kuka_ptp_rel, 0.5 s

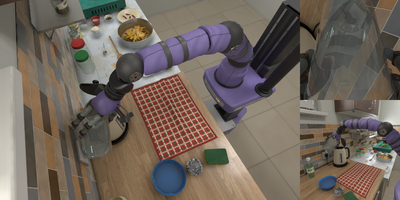R joints -23 38 -25 54 18 49 -24, 800 125 281, 67 7 -74, 66 41 63, 101, tips 18 -59 148, 18 58 147, -18 62 149, -18 -64 148. Torso joints 515. Camera 684 411 825, -15 -47 -87, -92 38 -4

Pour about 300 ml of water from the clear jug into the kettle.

PTP_REL {A1 0.17, A2 0.05, A3 -0.06, A4 -0.02, A5 -0.02, A6 0.00, A7 0.11}
GRIP(86.4)
